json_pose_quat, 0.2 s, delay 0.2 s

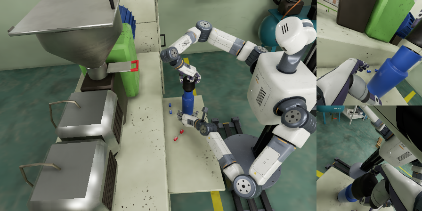R 451 -174 318, 0 0 -100, -100 5 0, 65, tips 15 7 124, 23 87 125, 6 86 125, -10 43 56, -22 42 51. L 460 -105 122, -13 -87 -47, -99 14 0, 96, tips 15 10 123, 21 -103 125, 4 -104 125, -12 -104 122, -27 -99 105. Camera 595 689 1074, 4 -68 -74, -100 4 -8
{"right": {"position": [0.451, -0.174, 0.318], "rotation": [0.001, 0.689, -0.725, 0.000], "gripper": 0.065, "thumb": [0.015, 0.007, 0.124], "index": [0.023, 0.087, 0.125], "middle": [0.006, 0.086, 0.125], "ring": [-0.010, 0.043, 0.056], "little": [-0.022, 0.042, 0.051]}, "left": {"position": [0.460, -0.105, 0.122], "rotation": [0.389, 0.560, -0.649, 0.338], "gripper": 0.096, "thumb": [0.015, 0.010, 0.123], "index": [0.021, -0.103, 0.125], "middle": [0.004, -0.104, 0.125], "ring": [-0.012, -0.104, 0.122], "little": [-0.027, -0.099, 0.105]}}

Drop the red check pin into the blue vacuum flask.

{"right": {"position": [0.450, -0.184, 0.318], "rotation": [0.002, 0.677, -0.736, 0.000], "gripper": 0.050, "thumb": [0.017, 0.053, 0.113], "index": [0.022, 0.063, 0.123], "middle": [0.006, 0.062, 0.119], "ring": [-0.010, 0.042, 0.056], "little": [-0.021, 0.041, 0.051]}, "left": {"position": [0.463, -0.101, 0.117], "rotation": [0.367, 0.558, -0.672, 0.320], "gripper": 0.075, "thumb": [0.015, -0.005, 0.124], "index": [0.021, -0.091, 0.125], "middle": [0.004, -0.092, 0.125], "ring": [-0.012, -0.093, 0.122], "little": [-0.027, -0.088, 0.109]}}
